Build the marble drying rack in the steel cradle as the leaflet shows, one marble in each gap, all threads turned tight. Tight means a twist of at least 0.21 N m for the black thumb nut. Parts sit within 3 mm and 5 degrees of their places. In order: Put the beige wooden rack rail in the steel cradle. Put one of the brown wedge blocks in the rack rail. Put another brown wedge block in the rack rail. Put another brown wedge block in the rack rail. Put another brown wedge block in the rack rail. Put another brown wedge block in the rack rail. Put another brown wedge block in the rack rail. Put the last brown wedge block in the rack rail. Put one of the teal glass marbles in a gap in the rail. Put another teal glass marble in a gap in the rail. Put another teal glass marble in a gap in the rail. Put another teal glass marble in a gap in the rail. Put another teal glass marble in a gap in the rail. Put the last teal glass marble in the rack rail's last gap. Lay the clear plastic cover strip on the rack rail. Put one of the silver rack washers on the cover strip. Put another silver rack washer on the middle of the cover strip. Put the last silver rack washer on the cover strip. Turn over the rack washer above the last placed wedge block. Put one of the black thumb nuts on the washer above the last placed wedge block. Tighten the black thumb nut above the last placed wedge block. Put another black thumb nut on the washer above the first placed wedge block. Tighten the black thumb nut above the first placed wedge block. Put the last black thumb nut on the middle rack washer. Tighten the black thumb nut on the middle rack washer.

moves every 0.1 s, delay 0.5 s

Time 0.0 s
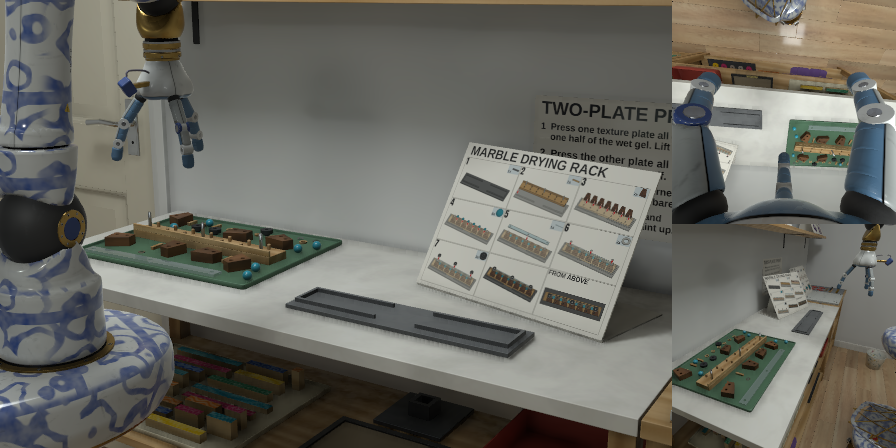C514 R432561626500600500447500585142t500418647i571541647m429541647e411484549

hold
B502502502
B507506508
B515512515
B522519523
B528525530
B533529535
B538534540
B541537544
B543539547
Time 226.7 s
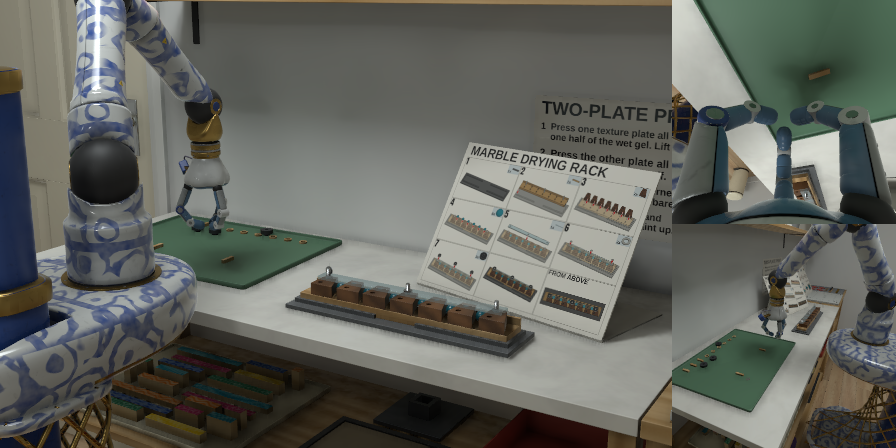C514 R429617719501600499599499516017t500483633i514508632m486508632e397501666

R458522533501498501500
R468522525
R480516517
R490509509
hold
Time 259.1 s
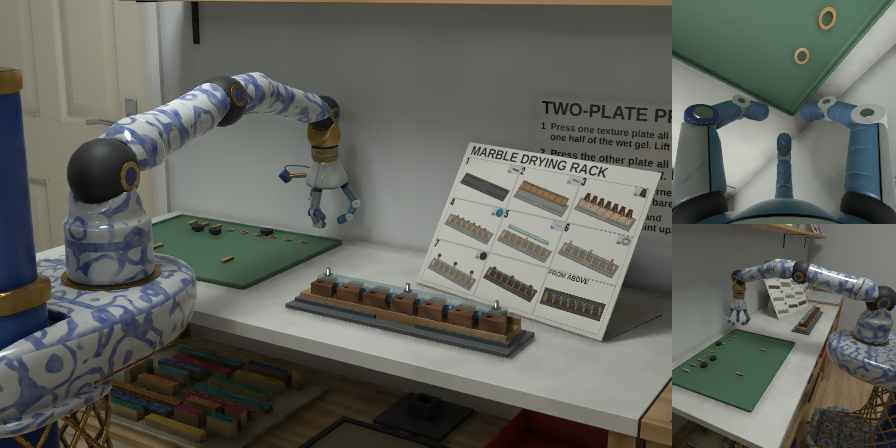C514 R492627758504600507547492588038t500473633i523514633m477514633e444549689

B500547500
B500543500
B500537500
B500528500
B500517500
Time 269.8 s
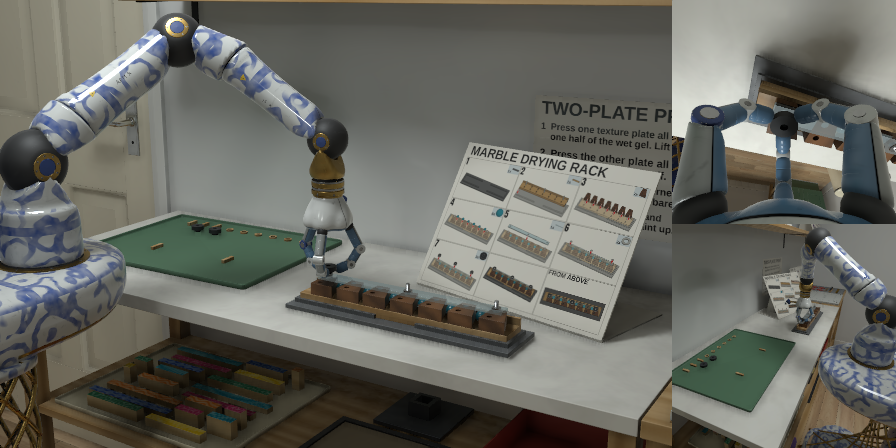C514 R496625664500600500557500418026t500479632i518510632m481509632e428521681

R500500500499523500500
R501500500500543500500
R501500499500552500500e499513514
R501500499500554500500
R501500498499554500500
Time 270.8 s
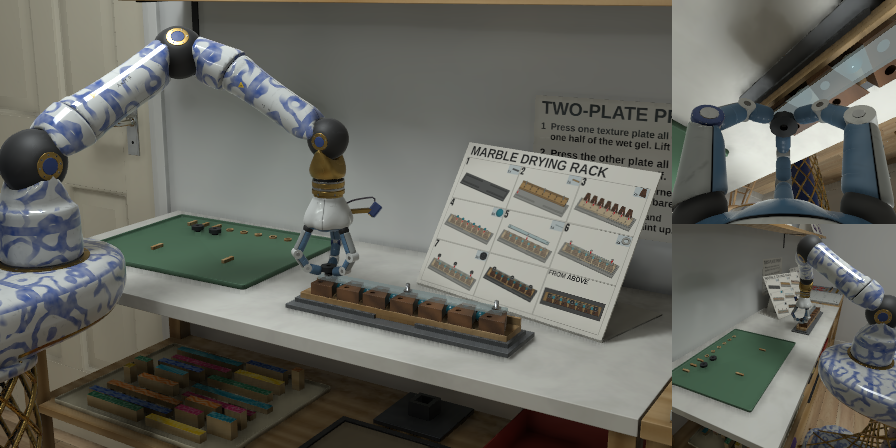C514 R496625664500600499458500409026t500479632i517511632m481510632e427528689

R500500499500532500500
Ri500499499m502497498
hold
hold
R500498501500494500500m501498499
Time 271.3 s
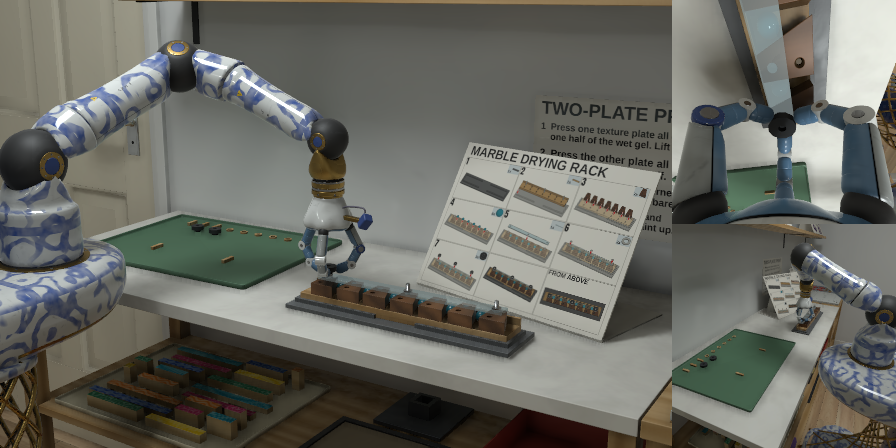C514 R496625663500600499401500487026t500479632i517511632m482512633e426534694

R500497502500485500500t500499500i500500501m500500501
R499497502500467500500i501501500m499501500e499494497
R499499501500451500500t500498500i501501500m499501500
R500500500500443500500t500498500i502502500m498502500
R500499500500442500500t500497500i503502500m497502500
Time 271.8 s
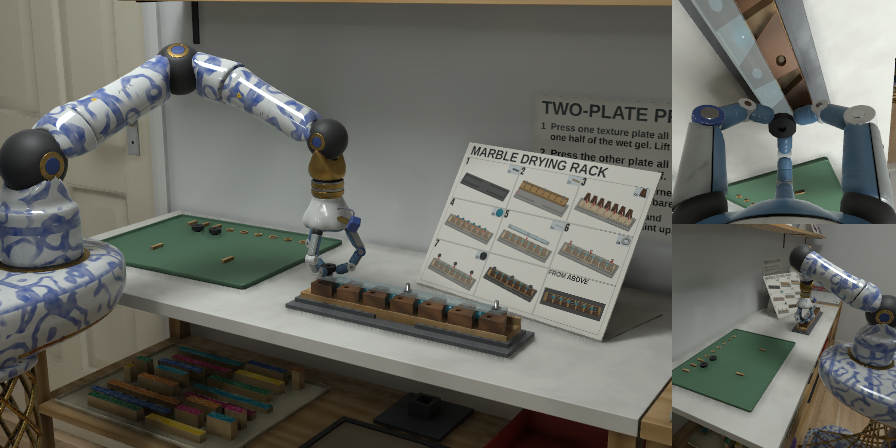C514 R496625663501600499400500491026t500479632i517510631m481512632e426534694

R500499500501442500500t500497500e502488489
R500500500501442500500i503501500
R500500499500442500500m499500500
R500499500500442500500t500499500i502500501m499499500
R500499500500442500500
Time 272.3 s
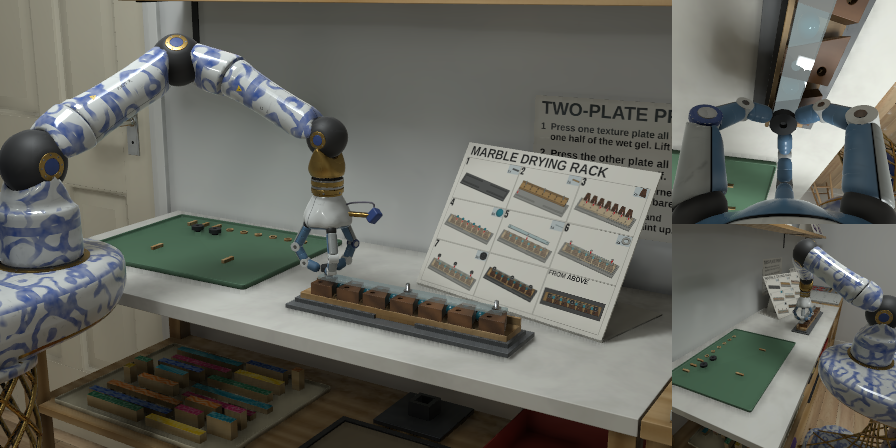C514 R496624664500600499439500421032t500476632i519512632m479513633e426528690

R500500500500442500500
R500500500501442500500e503490486
R500499500501442500500
R500499500500442500500
R500499500500442500500
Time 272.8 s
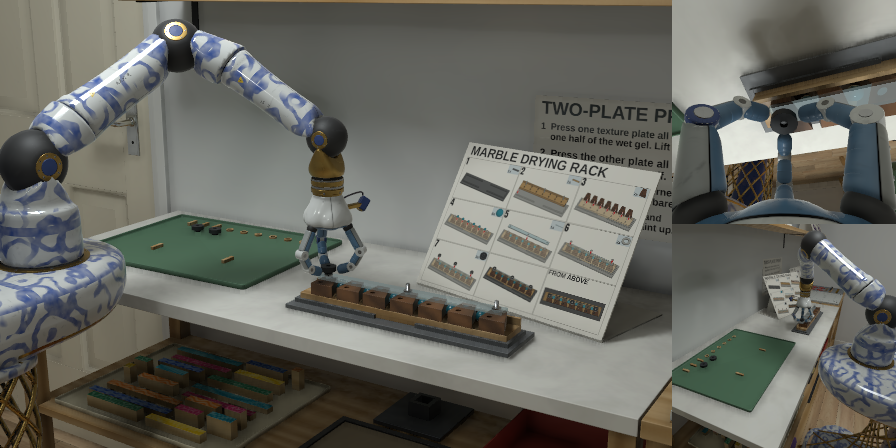C514 R496624664501600499552499415036t500474632i522513632m477513633e427522683

R500500500500442500500
R500500500500442501500
R500499500500442500500
R500499500500442500500
R499500500500442500500e503496485
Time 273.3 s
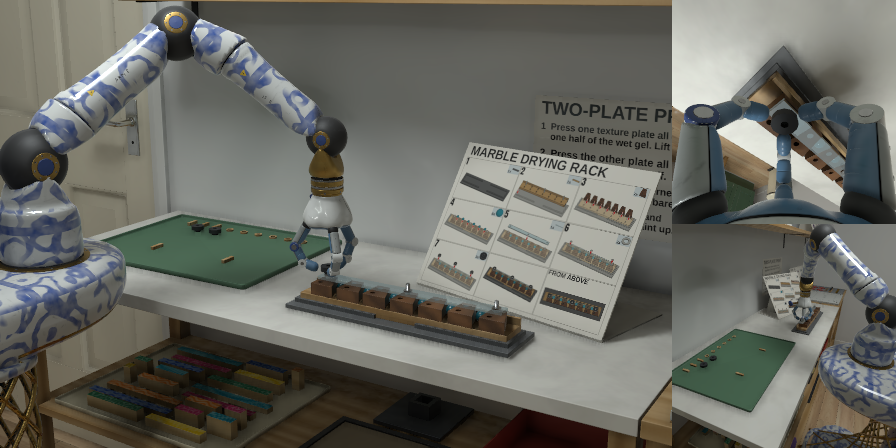C514 R496624663501600499600499496037t500474632i523513633m477513633e429516674

R500500500501443501500
R500500500501442501500
R500499499500442500500
R499500500500442499500
R500500501500443500500
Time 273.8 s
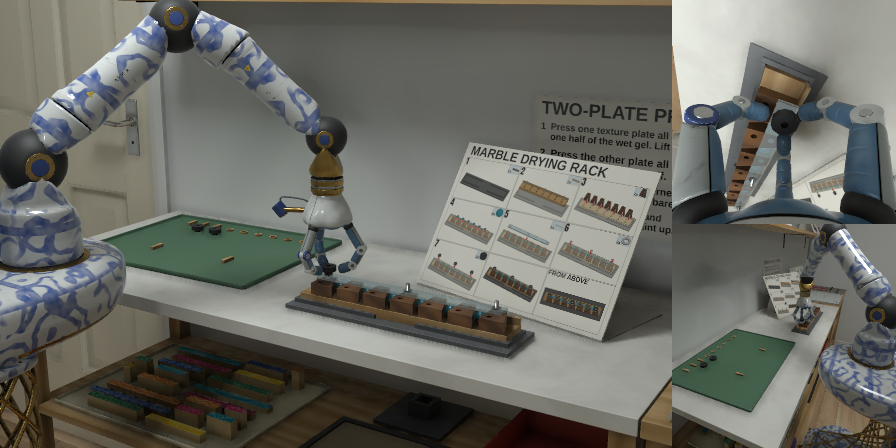C514 R495625663500600499539501592037t500474632i523513633m477513633e430513665

R500500500500442500500e503499485
R500500500501442500500
R499500500501443500500
R500500500500446500500
R500500500500466500500
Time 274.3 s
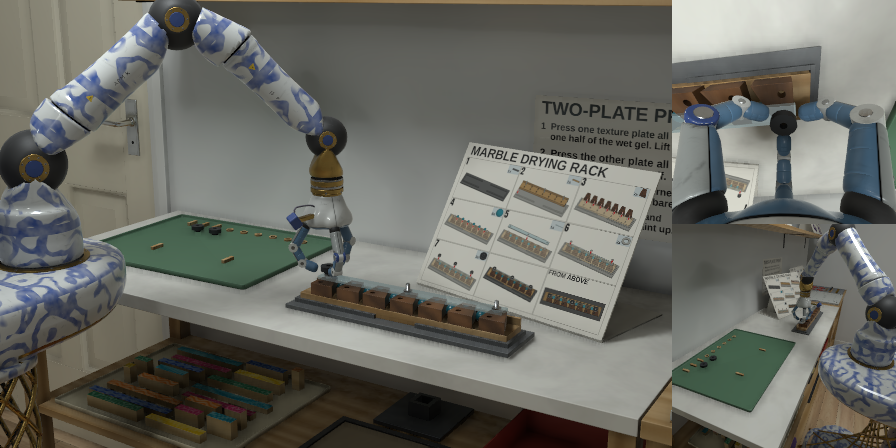C514 R496625663500600499437501577037t500474632i523513633m477513633e433511655

hold
hold
R500500500
Rt500503500i498499500m503499500
R500500500500500500500t500509500i493496500m507496500
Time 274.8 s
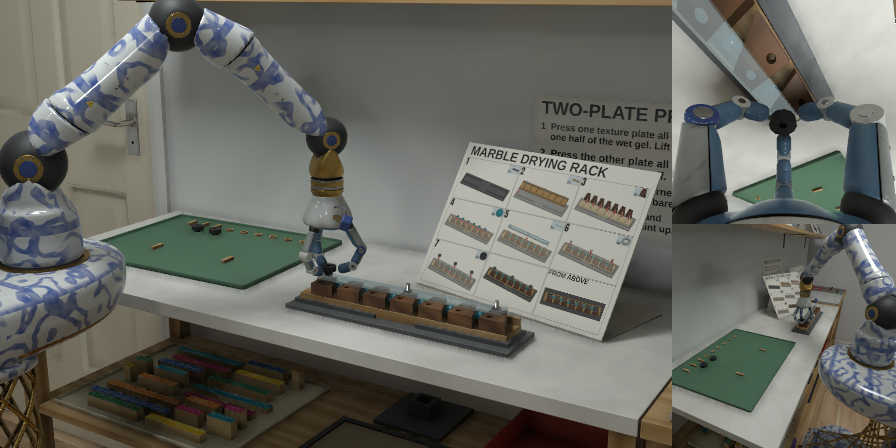C514 R495625663500600499400500505037t500474632i523513633m477513633e434511647

Rt500501500i499499499m502499499
Rt500501499i497498498m503498498
Rt500497500i499500500m503498500
Ri501501501
Ri501501501m501500501
Rt500502500i498499499m501499499
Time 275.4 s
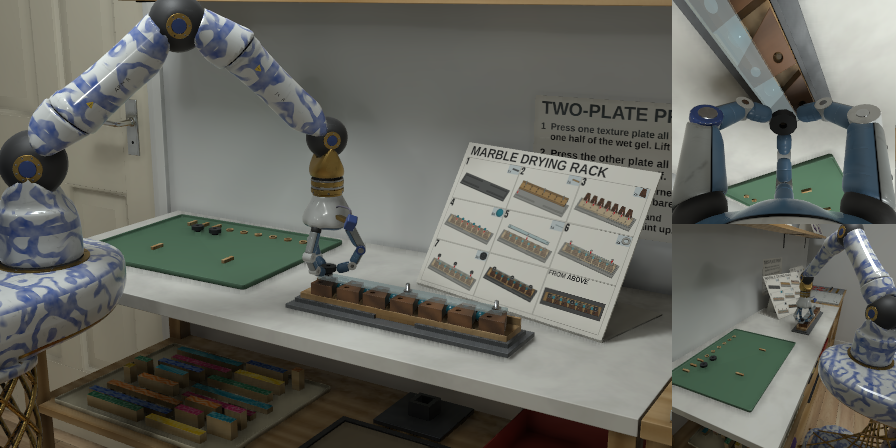C514 R495625663500600499400500504028t500478632i519511632m481511632e434511647

Rt500502499m501499498
Rt500503499i497498498m502499498
Ri497498499
hold
R500500500500502500500
R500500500500513500500m502498499
R501500500500528500500
R501500500500543500500i498500499
R500500500500554500500
R500500500500558500500
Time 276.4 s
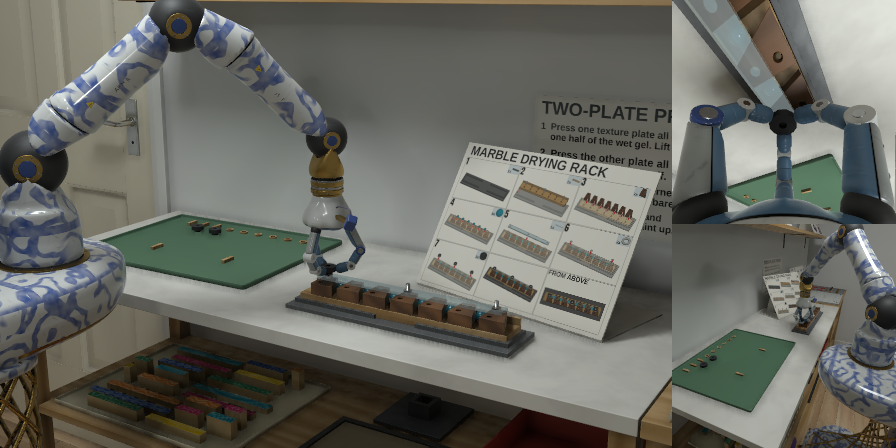C514 R495625663500600499400500505026t500478632i518510632m483510632e434511647

R501500500500558500500
R500500499499559500500
R500500499499559501500
R500500499500560500500
R500500499500559500500
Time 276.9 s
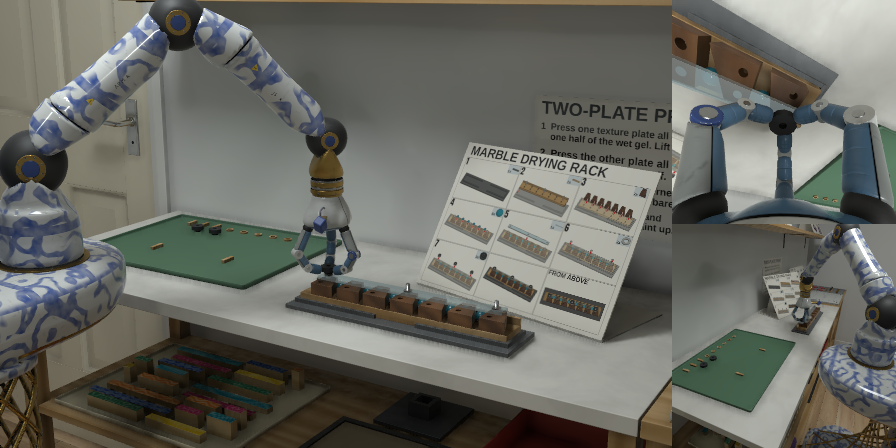C514 R495625663500600500435500576026t500478632i517510632m483511632e433511653

R500500500500559500500e497505521
R500500500500559500500m501497499
R499500500500559500500
R499500499500559500500
R500500500500559500500
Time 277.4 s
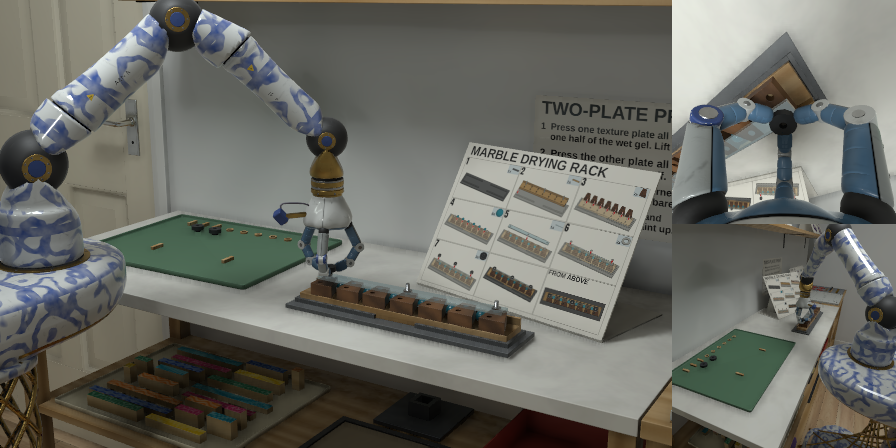C514 R496625663500600499550500587026t500478632i517511632m483511632e431512662

R499500500500559501500
R499500500500559501500i499499500m502497499
R499500500499559500500e496512520
R500500500499559500500
R500500500499559500500
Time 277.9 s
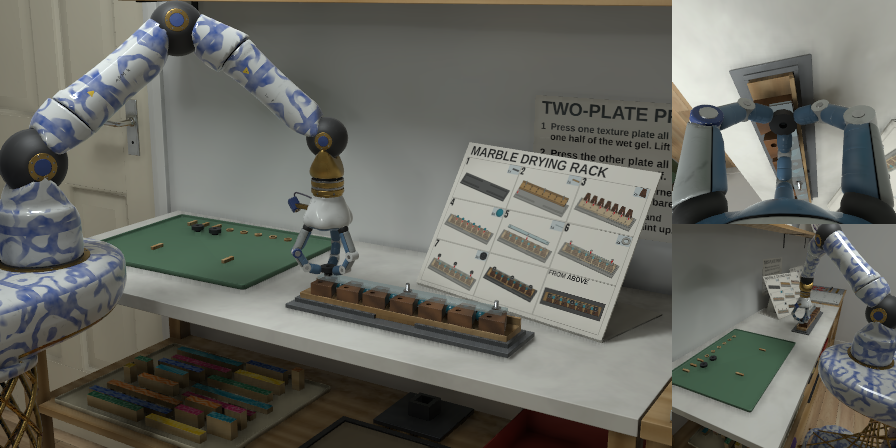C514 R496625663501600500600499505026t500478632i517511632m483511632e429516672

R500500500500559500500
R499500501500559500500
R499501500499559500500m501497498e497514517
R500500500499559500500
R500500501499559500500
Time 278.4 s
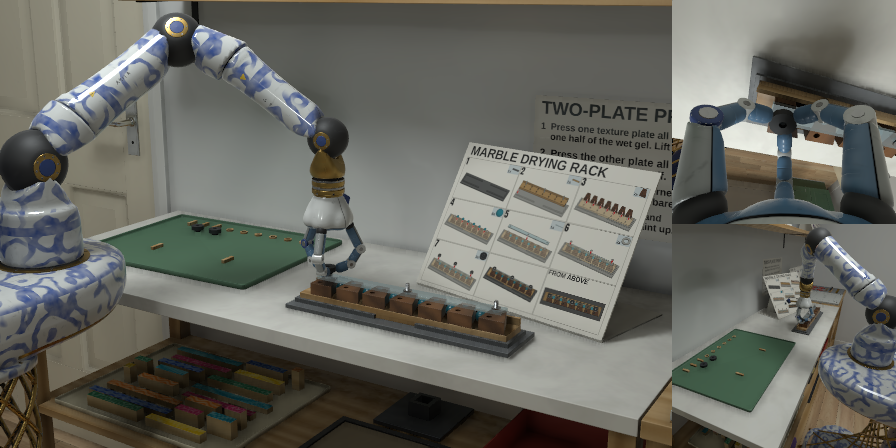C514 R496625663500600499539500408025t500478632i517510632m483510632e428522682

R500500500499559500500
R500500500499560500500e498515513
R500500500500560500500
R500500500500559500500
R500500500499555500500m502497499e498514510
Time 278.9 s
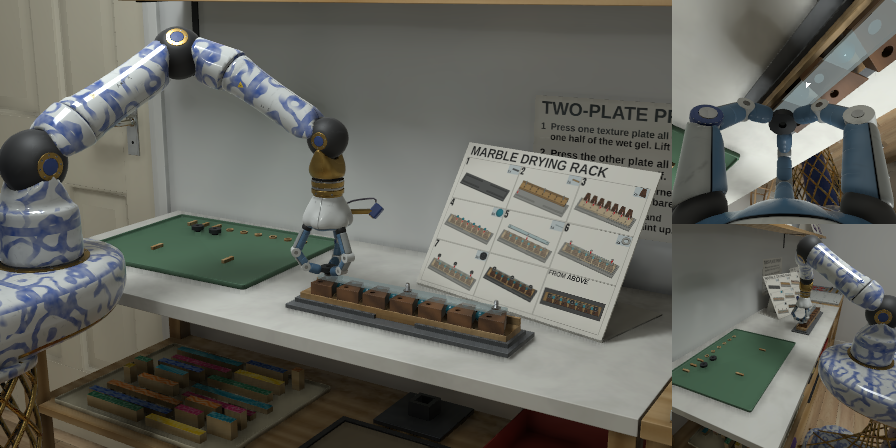C514 R495625664500600500435500424026t500478632i517510632m483510632e426528689

R500500500499534500500
R501500499500512500500
hold
hold
R500500500500494500500m501498499
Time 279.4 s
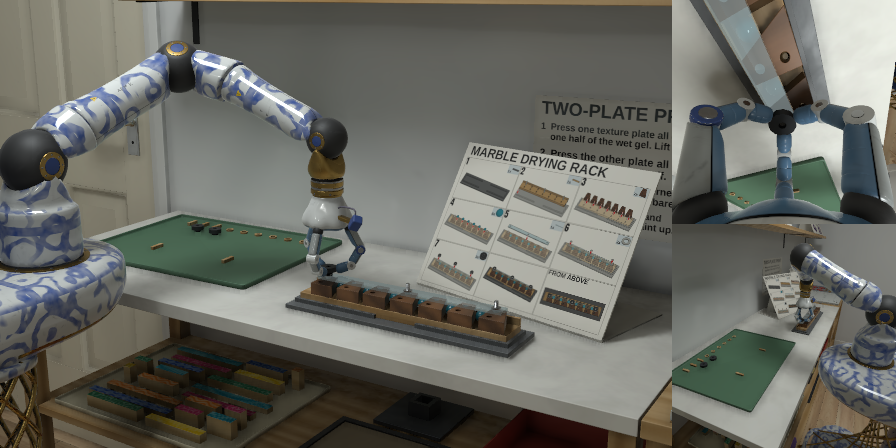C514 R495625664500600500401500512026t500478632i517510632m483510632e425535695

R500499499500485500500m500499500
R500499499500468500500t500499500i501500500m499500500
R500499500500452500500t500498500i502501500m499501500e501490493
R500499500500444500500t500497500m499502500
R500500500500444500500t500497500i503501500m498502500
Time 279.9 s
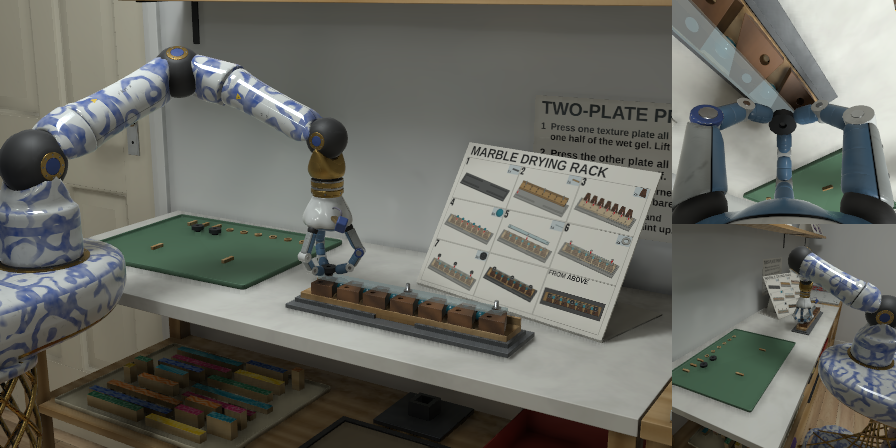C514 R495625664500600499401500517026t500478632i517511632m482510632e425536696

R500500500500444500500t500497500i503502500m497502500
R501499500501444500500t500498500i504502500m497502500e503489489
R501499500501444500500i503501500
R500500499500443500500
R500499500500443500500
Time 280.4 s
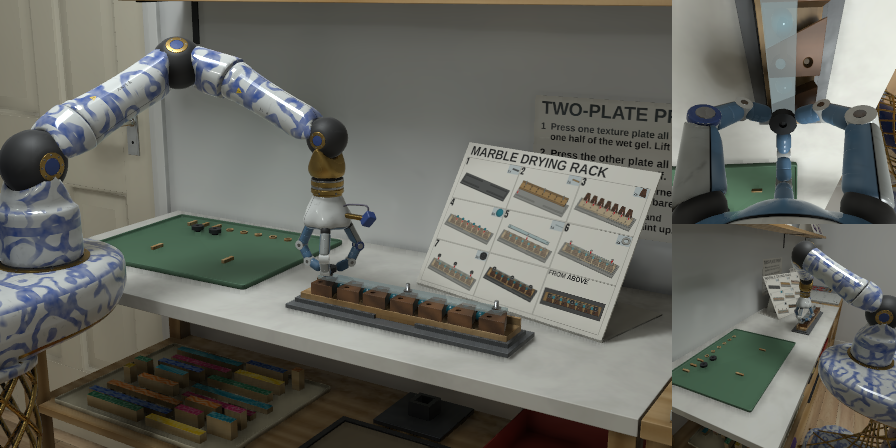C514 R495625664500600499420500440030t500475632i519512632m480511632e426530691

R500499500500443500500
R500500500501444500500e503490487
R500500500501444500500
R500500500500443500500
R499499500500443500500
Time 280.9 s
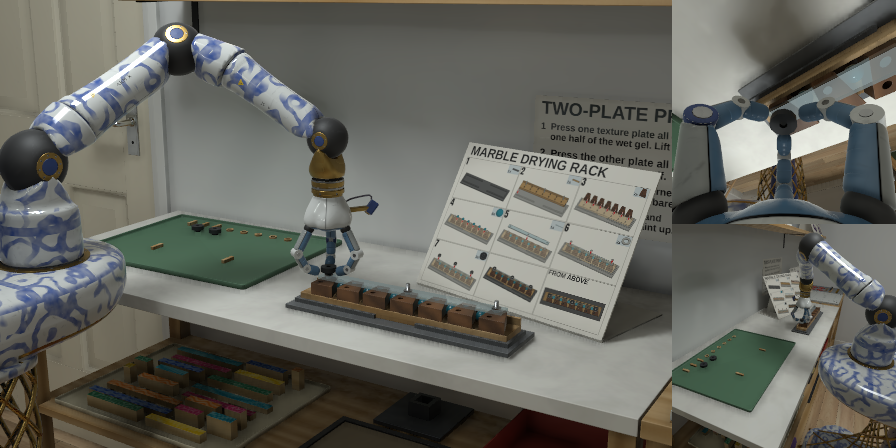C514 R496625664500600499514499401037t500473632i523513632m478513633e427523685

R500499500500444500500
R500500500500444500500
R500500500501444501500
R500500500500444501500
R500499500500444500500e502495486
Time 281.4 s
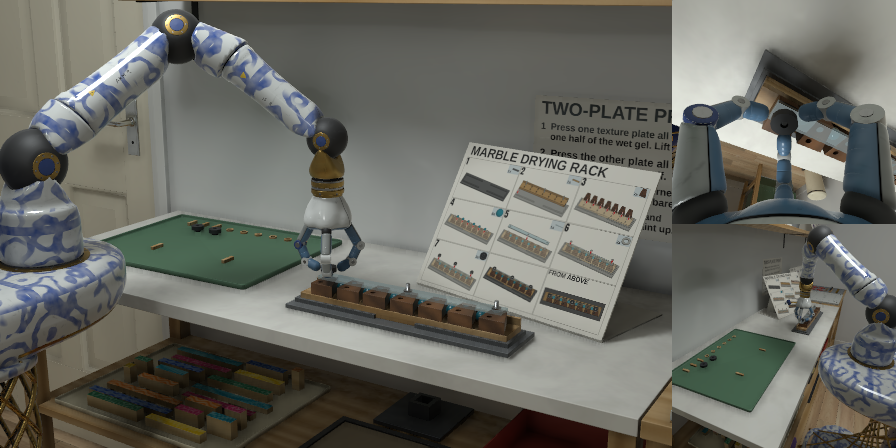C514 R496625664501600499597499474037t500473632i523513632m478513633e429518676

R500500500501443500500
R500500500501444500500
R500500500500444500500
R499500501500444500500
R500499500500444500500
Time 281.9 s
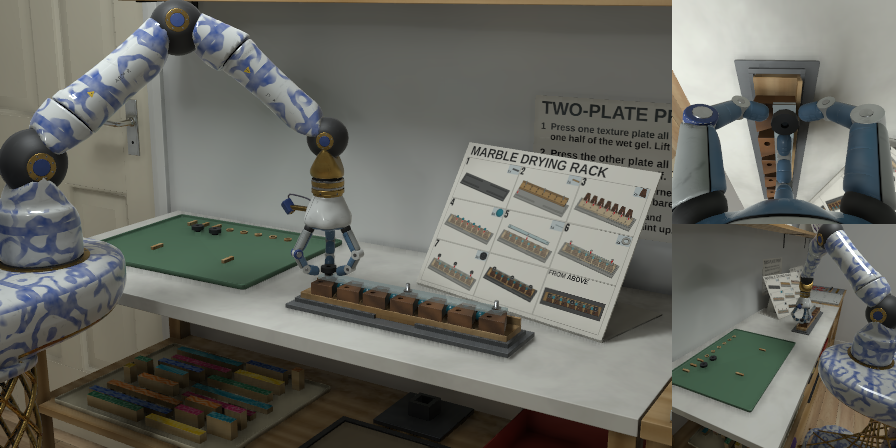C514 R496625663500600499577501564037t500473632i523513632m478513633e430514667

R500499499500443500500
R500500500500444500500e503498486
R500500501501444500500
R500500501501444500500
R500500499500444500500
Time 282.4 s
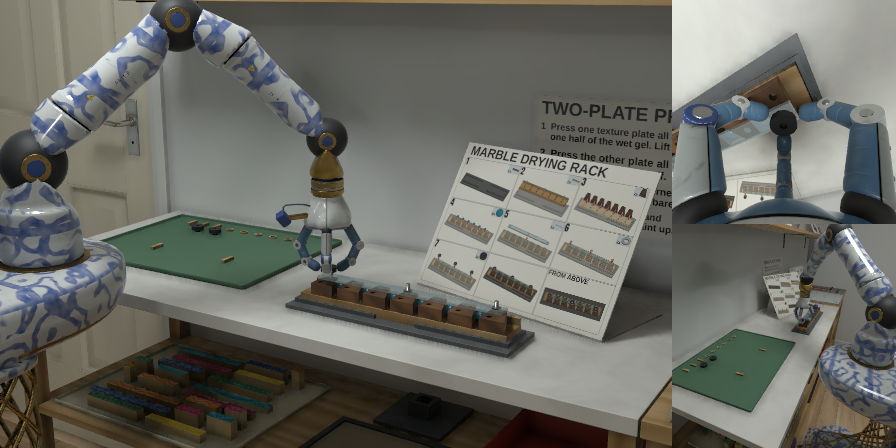C514 R496625663500600499482501598037t500473632i523513632m478513633e432512658

R499501500500447500500
R500501500500467500500
R500500500
hold
hold
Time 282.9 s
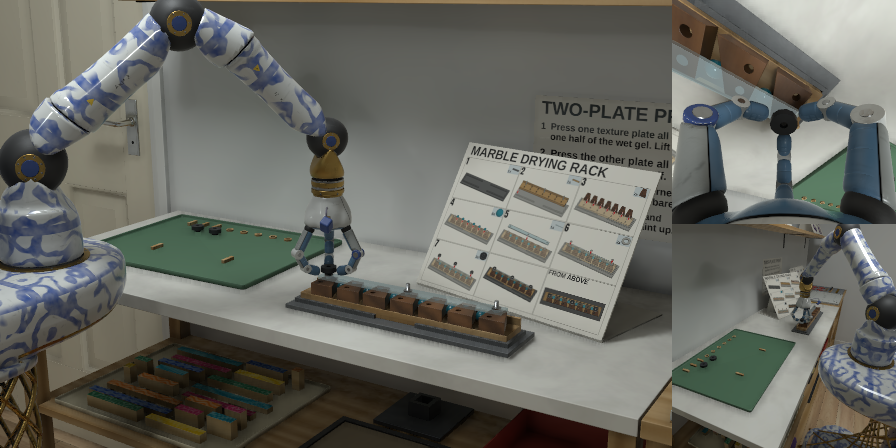C514 R496625663500600499405500533037t500473632i523513632m478513633e434511649

hold
R500500500500500500500
Rt500507500i496497500m505497500
Rt500511500i491495500m509495500
Rt500502500i498499499m502498499
Ri499500500m501499500
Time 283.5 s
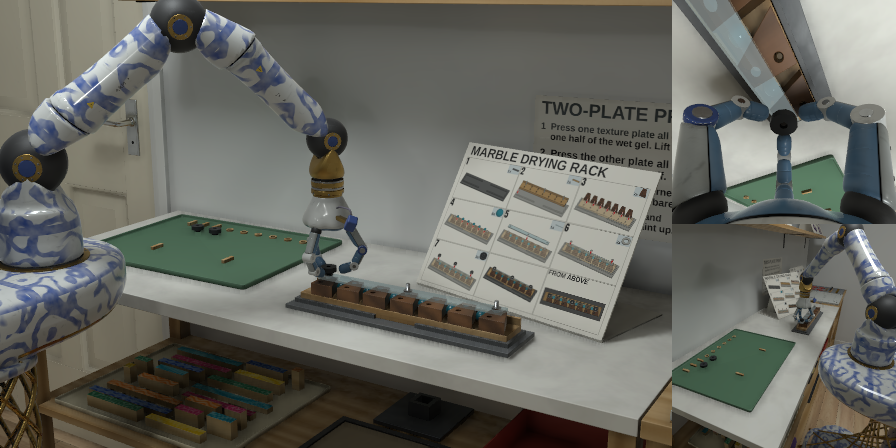C514 R495626663500600499400500504037t500473632i523513632m478513633e435511646

Rt500499499i498499498m502498498
Rm504498498
R500500500500507500500i497498499
R500500500500520500500t500501500
R500499500500535500500m502498499
R500499500500549500500e496499517
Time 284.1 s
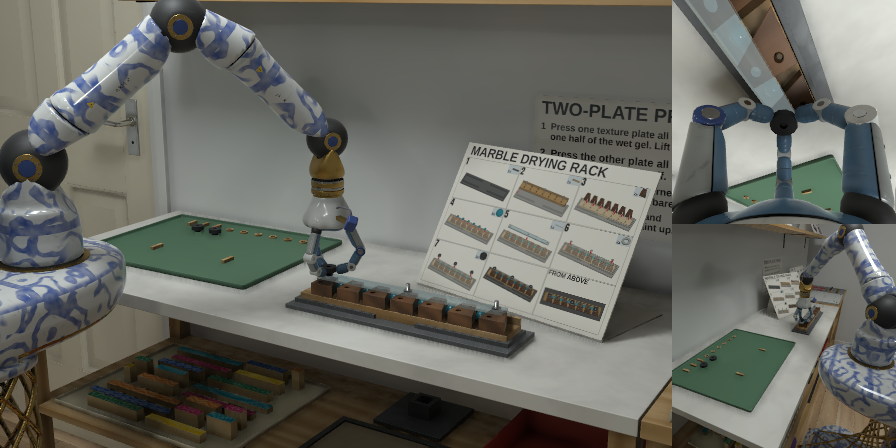C514 R495626663500600499400500504028t500477632i519511632m481511633e435511646

R500500499500557500500
R500500499500559500500
R500500499500559500500i498500499
R501499500499559500500
R501499500499559501500
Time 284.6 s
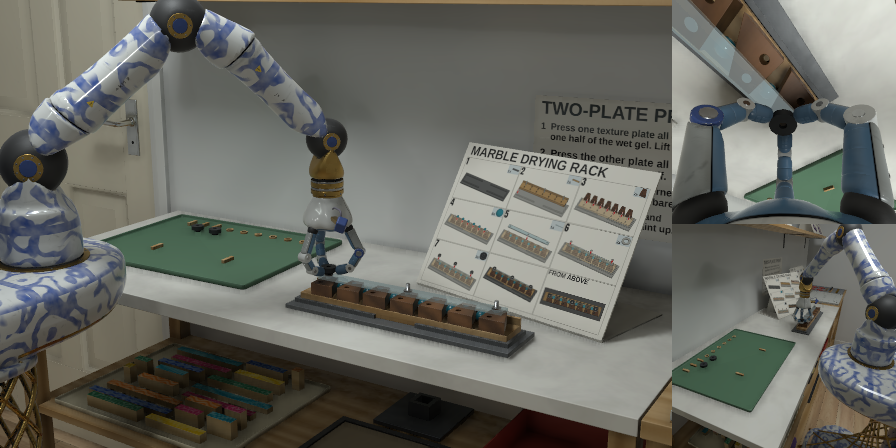C514 R495626664500600499414500551026t500478632i518510632m483511632e434511651

R500500500500559500500m502497498e496505520
R500500499500559500500t500502499m501497499
R500499499500559500500
R500500500500559500500
R499500500500560500500
